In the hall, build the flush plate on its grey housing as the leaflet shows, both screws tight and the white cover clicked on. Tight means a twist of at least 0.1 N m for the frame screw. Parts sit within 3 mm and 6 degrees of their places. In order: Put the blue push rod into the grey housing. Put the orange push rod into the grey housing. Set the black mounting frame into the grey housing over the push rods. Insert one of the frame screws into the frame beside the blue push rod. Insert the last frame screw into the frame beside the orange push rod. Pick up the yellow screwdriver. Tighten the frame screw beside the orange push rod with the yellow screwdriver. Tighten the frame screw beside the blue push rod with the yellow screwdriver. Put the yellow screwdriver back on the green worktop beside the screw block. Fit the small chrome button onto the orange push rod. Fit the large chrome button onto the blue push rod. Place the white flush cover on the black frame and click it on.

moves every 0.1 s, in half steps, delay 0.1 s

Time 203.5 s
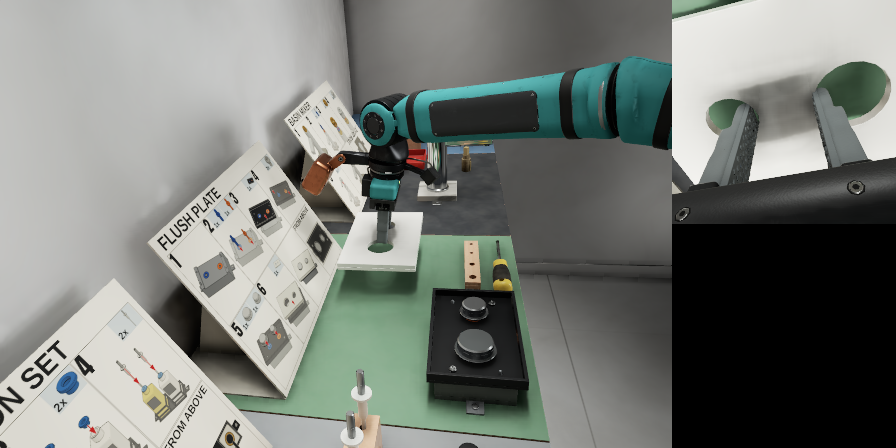C526 R510618463490599502477500403041

R549480377
R551490374
R552494372
R552496372
R550496371
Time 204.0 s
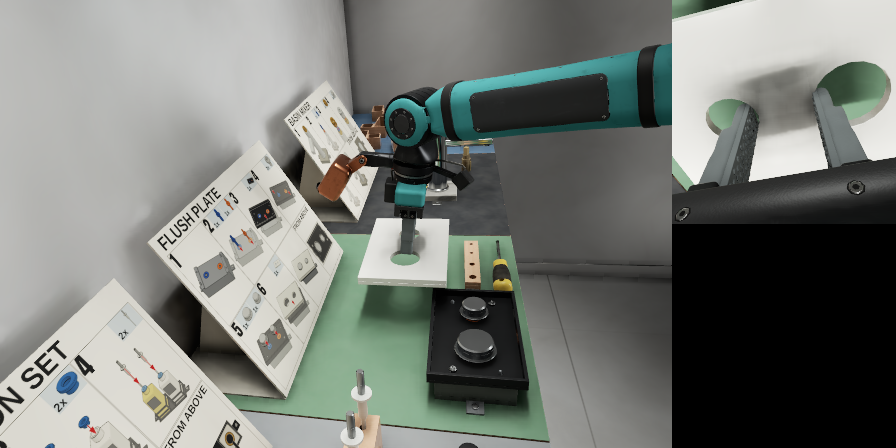C526 R519613439490599503477500403041

R550496371
R550494371
R551494374
R550494376
R548498382
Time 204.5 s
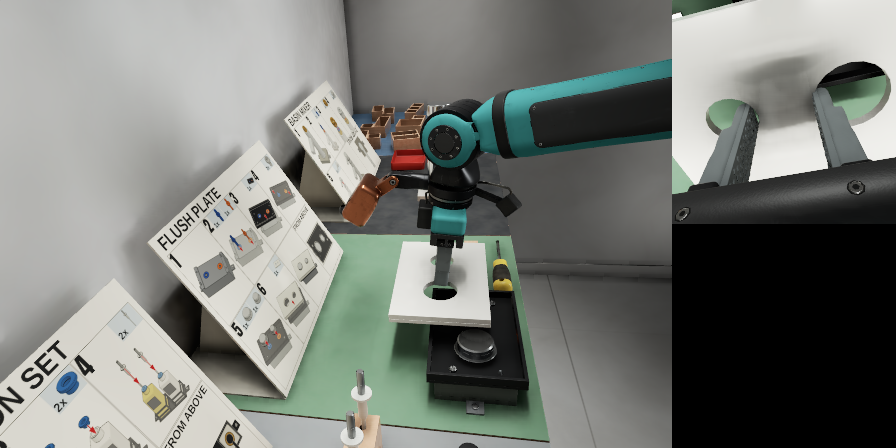C526 R529613413490599503477501403041

R538506406
R526514434
R515514464
hold
hold
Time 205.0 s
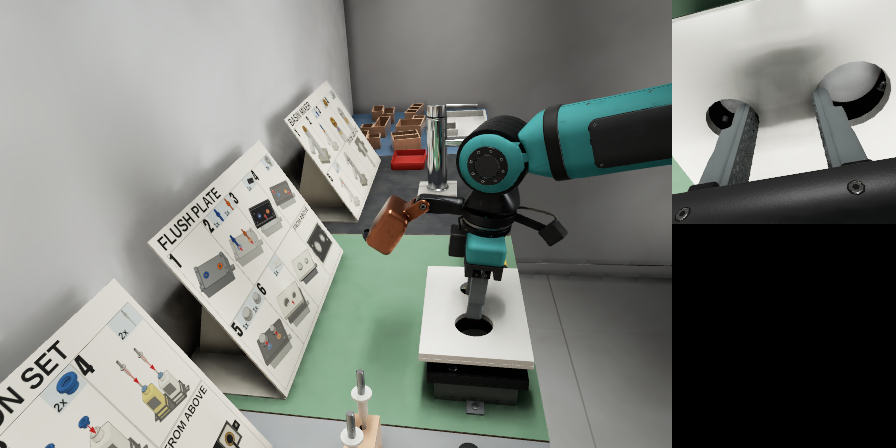C526 R536615396490599503477500403041

hold
hold
R503504499
R503512499
R503520499
R501522498
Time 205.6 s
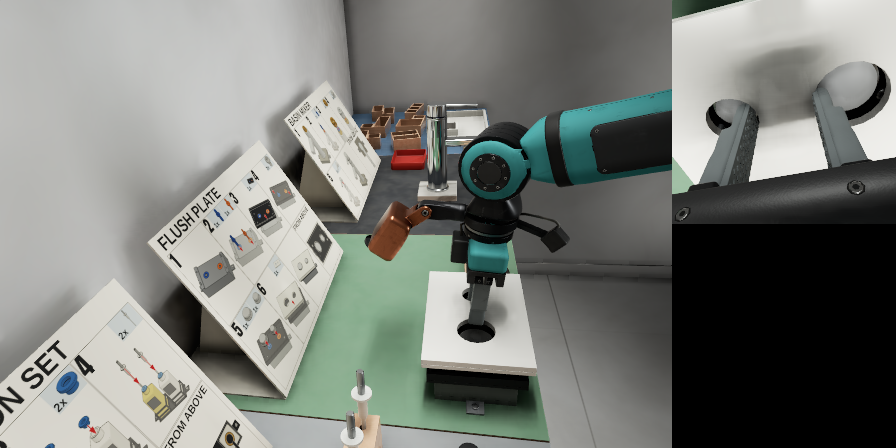C526 R536617395490599502477500403041

R501516498
hold
hold
hold
R503500499500500500510
